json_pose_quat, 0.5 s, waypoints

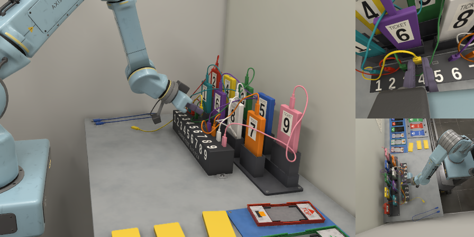R 601 245 906, 85 -3 -53, -3 -100 0, 14. Base. Camera 254 -732 1212, 27 91 -31, 96 -27 3
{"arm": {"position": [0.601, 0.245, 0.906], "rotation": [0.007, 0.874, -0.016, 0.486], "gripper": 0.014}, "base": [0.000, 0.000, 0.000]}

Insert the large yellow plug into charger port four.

{"arm": {"position": [0.601, 0.245, 0.888], "gripper": 0.000}}
